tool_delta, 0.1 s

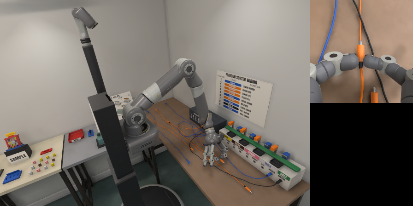R 306 836 746, 17 72 -67, -90 -17 -40, 5, tips 0 -16 158, 30 99 175, 0 13 160, -30 103 173. Base. Camera 882, -6 45 89, 99 14 0

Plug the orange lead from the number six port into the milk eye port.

R520500490507492486495t500505497i500498501m500489494r500495502
